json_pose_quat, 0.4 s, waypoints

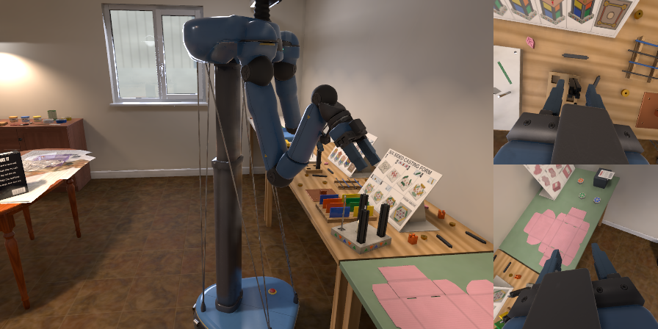R 463 -437 1257, 61 -35 -71, -50 -87 0, 60. L 231 754 965, 32 12 -94, 37 -93 0, 44. Base. Camera 413 -1328 1523, -30 90 -31, 95 32 1
{"right": {"position": [0.463, -0.437, 1.257], "rotation": [0.097, 0.893, -0.240, 0.368], "gripper": 0.060}, "left": {"position": [0.231, 0.754, 0.965], "rotation": [0.031, -0.967, -0.184, -0.172], "gripper": 0.044}, "base": [0.000, 0.000, 0.000]}

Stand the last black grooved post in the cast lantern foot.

{"right": {"position": [0.463, -0.436, 1.257]}, "left": {"position": [0.231, 0.754, 0.918], "rotation": [0.031, -0.967, -0.183, -0.172]}}
